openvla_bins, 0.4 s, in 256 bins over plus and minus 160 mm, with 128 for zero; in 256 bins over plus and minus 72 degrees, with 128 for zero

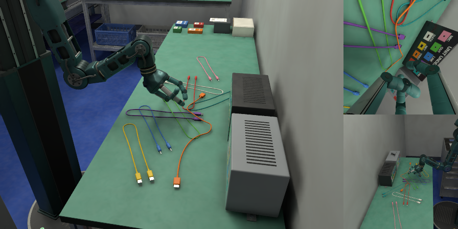R 32 -48 1059, 76 63 16, 58 -55 -60, 35, tips 0 29 106, 20 12 152, -21 12 153. Base. Camera 1488, -1 -83 -56

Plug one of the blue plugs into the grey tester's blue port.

95 171 76 130 178 161 60 128 128 128 128 128 128 128 128 128 128 128 128
